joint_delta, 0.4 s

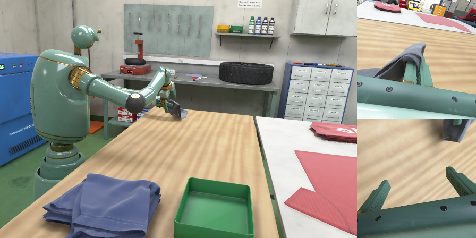R joints 75 53 -48 107 106 -99 -55, 582 -239 160, 40 33 -86, 65 56 52, 110. L joints 69 19 -68 75 95 -13 -33, 683 -51 102, 56 -81 -16, -82 -57 -1, 4. Torso joints 231. Base. Camera -97 -1660 525, 44 85 -28, 89 -45 5

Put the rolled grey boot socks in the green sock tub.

L460470573480542463268496 B500500500
